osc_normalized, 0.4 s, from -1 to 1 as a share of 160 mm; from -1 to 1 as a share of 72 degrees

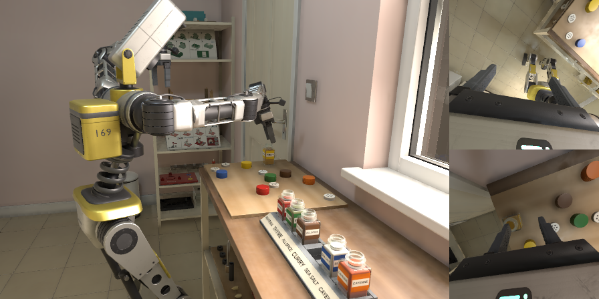R 618 -57 137, 25 -15 -96, -47 -88 1, 58. L 280 260 360, 0 0 -100, 0 -100 0, 110. Base. Camera -340 -1083 452, 56 79 -25, 82 -58 0

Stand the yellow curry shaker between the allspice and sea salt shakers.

[0.115, 0.175, -0.004, -0.003, -0.004, 0.031, -0.05, 0.000, 0.000, 0.000, 0.000, 0.000, 0.000, -1.00, 0.000, 0.000, 0.000]
